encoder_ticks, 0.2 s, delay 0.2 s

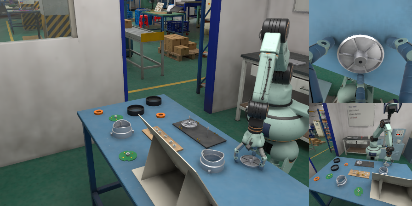R joints -29 37 114 -5 25 124, 382 223 16, -1 0 -100, -1 -100 0, 105, tips 0 -61 147, 52 30 147, -52 30 147. Torso joints 312. Base. Camera 1262 940 749, -44 -81 -39, -88 48 0
1716,2469,3350,1992,2327,3458,105,0,-61,147,52,30,147,-52,30,147,312,0,0,2048

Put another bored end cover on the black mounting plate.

1716,2469,3351,1991,2325,3459,95,0,-55,147,48,27,147,-49,28,147,312,0,0,2048
